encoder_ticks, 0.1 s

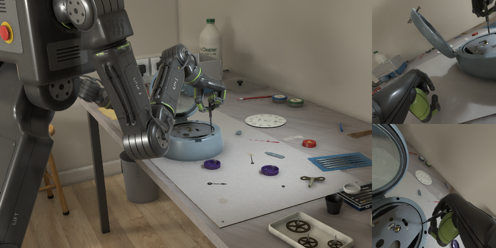R joints 7 13 -16 120 -10 -88 32, 458 -212 124, 9 -6 -99, 95 -28 10, 0, tips 17 36 106, 19 53 108, 6 45 62, -10 43 56, -22 42 51. L joints 44 43 -92 103 -17 -37 98, 450 78 25, 22 -29 -93, -91 29 -31, 3, tips 17 -34 107, 18 -60 107, 6 -43 74, -10 -40 66, -21 -39 59. Torso joints 471. Base. Camera -620 -997 554, 73 60 -33, 62 -78 -4
2126,2196,1867,3412,1931,1049,2417,0,17,36,106,19,53,108,6,45,62,-10,43,56,-22,42,51,2549,2539,997,3218,1858,1631,3157,3,17,-34,107,18,-60,107,6,-43,74,-10,-40,66,-21,-39,59,471,0,0,2048

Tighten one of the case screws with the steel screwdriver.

2132,2196,1869,3418,1933,1039,2413,0,18,41,104,20,47,104,6,45,62,-10,43,55,-21,42,51,2549,2539,997,3218,1858,1630,3157,3,17,-34,107,18,-60,107,6,-43,73,-10,-40,66,-21,-39,59,471,0,0,2048
